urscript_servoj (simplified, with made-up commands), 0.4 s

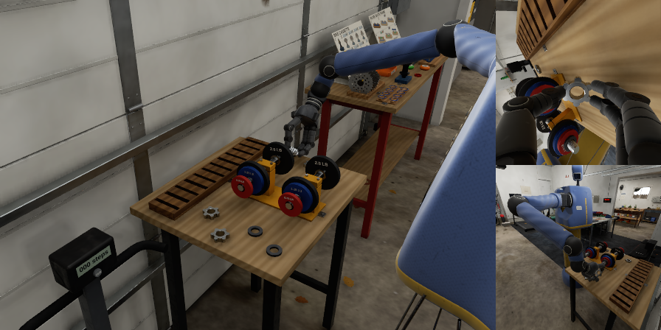R joints 89 53 -110 81 -51 47 -131, 802 -331 77, -14 73 -66, -27 -67 -69, 41, tips 0 -33 176, 15 31 178, -15 31 178. Torso joints 737. Base. Camera -73 807 831, 60 -62 -50, -71 -70 1
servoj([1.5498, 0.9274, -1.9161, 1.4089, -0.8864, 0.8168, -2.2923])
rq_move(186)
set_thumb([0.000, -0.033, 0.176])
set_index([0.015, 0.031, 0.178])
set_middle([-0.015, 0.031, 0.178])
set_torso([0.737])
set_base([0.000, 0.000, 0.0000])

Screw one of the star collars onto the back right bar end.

servoj([1.2999, 0.9409, -1.7120, 1.2746, -0.7525, 1.2184, -2.2130])
rq_move(211)
set_thumb([0.000, -0.012, 0.169])
set_index([0.015, 0.015, 0.173])
set_middle([-0.015, 0.014, 0.173])
set_base([0.000, 0.000, -0.0002])
